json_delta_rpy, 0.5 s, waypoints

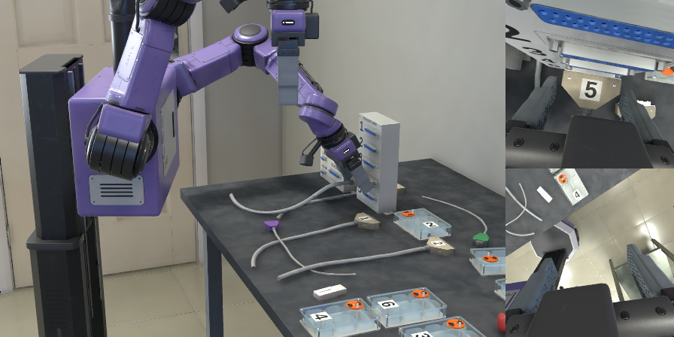R 379 -447 432, 0 0 -100, 0 -100 0, 94. L 553 172 74, 47 17 -87, 35 -94 0, 84. Base. Camera 367 -1638 690, -3 95 -31, 100 3 -1

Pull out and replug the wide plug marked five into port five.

{"right": {"position": {"x": -0.1, "y": -0.2, "z": 0.0}}, "left": {"position": {"x": 2.4, "y": 0.6, "z": -3.4}, "rotation": {"roll": 0.0, "pitch": -0.1, "yaw": 0.4}, "grip": 0.47}, "base": {"forward": -0.1, "left": 0.0, "turn_left": 0.0}}
